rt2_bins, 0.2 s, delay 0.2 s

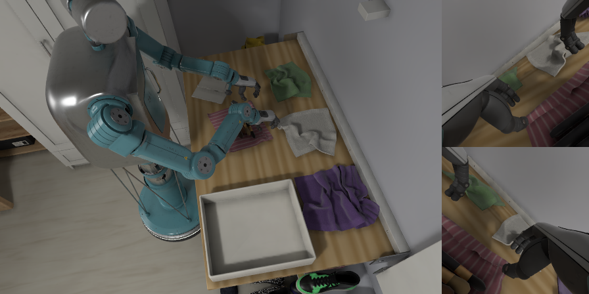R 544 -43 852, 6 6 -100, 99 12 7, 35, tips 15 22 125, 21 72 125, 4 72 126. L 519 144 853, 8 -4 -100, -99 -13 -7, 36, tips 15 -22 124, 21 -72 125, 4 -73 125. Base. Camera 317 -790 1915, 1 55 -84, 98 -18 -11

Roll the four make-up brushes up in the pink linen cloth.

0 132 127 116 127 136 129 165 128 128 128 128 128 128 128 128 128 129 130 116 127 136 128 183 128 124 127 128 131 127 128 130 128 128 128 128
